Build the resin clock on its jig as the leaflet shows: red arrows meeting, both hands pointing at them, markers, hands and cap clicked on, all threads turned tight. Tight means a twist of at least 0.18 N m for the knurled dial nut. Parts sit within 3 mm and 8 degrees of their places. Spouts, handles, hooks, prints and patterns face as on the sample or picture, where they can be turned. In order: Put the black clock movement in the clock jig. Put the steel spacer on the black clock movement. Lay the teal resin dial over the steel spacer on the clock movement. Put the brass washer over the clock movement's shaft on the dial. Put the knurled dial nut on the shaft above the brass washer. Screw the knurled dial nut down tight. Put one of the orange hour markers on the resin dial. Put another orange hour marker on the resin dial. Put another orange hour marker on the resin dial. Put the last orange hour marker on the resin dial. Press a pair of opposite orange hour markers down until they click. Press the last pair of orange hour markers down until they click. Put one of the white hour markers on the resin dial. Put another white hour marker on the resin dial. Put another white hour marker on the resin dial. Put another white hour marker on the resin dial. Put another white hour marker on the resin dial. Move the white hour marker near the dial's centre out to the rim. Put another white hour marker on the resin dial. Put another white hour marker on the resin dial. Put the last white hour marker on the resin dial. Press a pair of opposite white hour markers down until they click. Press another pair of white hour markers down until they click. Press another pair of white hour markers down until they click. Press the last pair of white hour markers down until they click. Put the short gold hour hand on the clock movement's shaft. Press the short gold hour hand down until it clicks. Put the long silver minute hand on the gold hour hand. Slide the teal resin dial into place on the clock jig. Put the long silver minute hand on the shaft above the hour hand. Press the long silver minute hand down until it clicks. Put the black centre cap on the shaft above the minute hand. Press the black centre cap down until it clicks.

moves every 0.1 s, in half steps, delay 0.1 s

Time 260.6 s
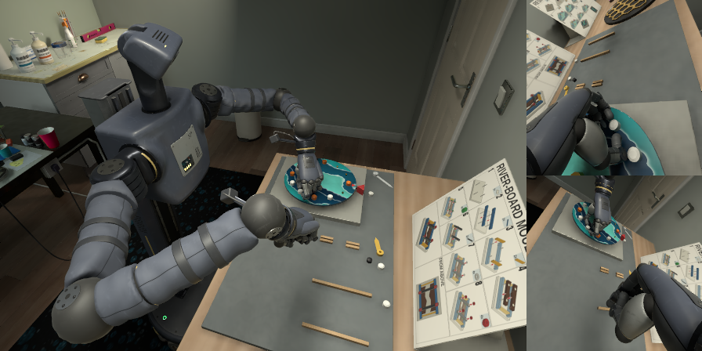C540 R507639356500600500563500578000t521544580i517548624m506544575r490540566l477539560e422612308 L522672432490599498480500598014t517474606i517433608m506457573r490458563l479461558e509637535

Lm500500501
L497498501r500500502l500500501
L497488501500496500500m500500501r500501501
L502478501500488500500r500501501
L523480507500478500500r500501501
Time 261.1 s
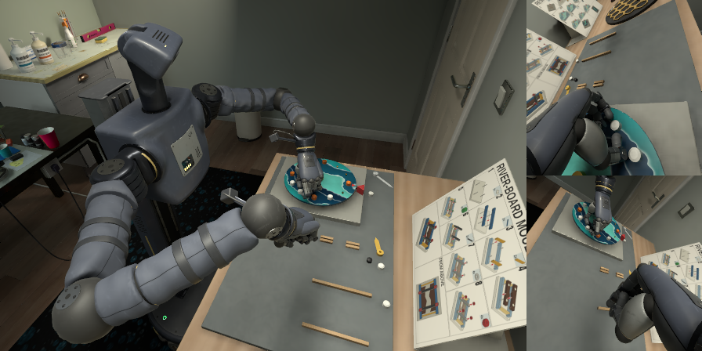C540 R508639356500600500563500578000t521544580i517548624m506544575r490540566l477539560e422612308 L522670432490599497476500597014t517474606i517432608m506457574r490459565l479462559e509636535

L544486514500470500500l500499501
L555490520500466500500
L555492520500466500500
L546494515500474500500
